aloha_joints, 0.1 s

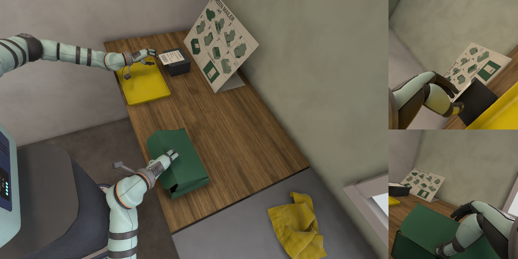R joints 31 37 -43 128 20 -70 96, 468 -38 906, 33 52 -79, 92 1 39, 61, tips 13 0 104, 18 73 106, 3 74 105. L joints 22 63 -31 81 -63 -25 144, 611 470 859, 76 5 -65, -64 -5 -76, 19, tips 13 -23 104, 18 -55 105, 3 -55 105. Torso joints 229. Base. Camera 365 -293 1557, 32 41 -85, 90 -42 14
[0.378, 1.106, -0.534, 1.412, -1.091, -0.439, 2.515, 0.24, 0.013, -0.023, 0.104, 0.018, -0.055, 0.105, 0.003, -0.055, 0.105, 0.547, 0.647, -0.751, 2.232, 0.352, -1.221, 1.684, 0.76, 0.013, 0.000, 0.104, 0.018, 0.073, 0.106, 0.003, 0.074, 0.105, 0.229, 0.000, 0.000, 0.000]

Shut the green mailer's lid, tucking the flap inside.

[0.378, 1.107, -0.534, 1.413, -1.091, -0.439, 2.514, 0.24, 0.013, -0.023, 0.104, 0.018, -0.055, 0.105, 0.003, -0.055, 0.106, 0.598, 0.639, -0.733, 2.219, 0.508, -1.326, 1.696, 0.58, 0.013, 0.011, 0.105, 0.018, 0.069, 0.106, 0.003, 0.071, 0.105, 0.229, 0.000, 0.000, 0.000]
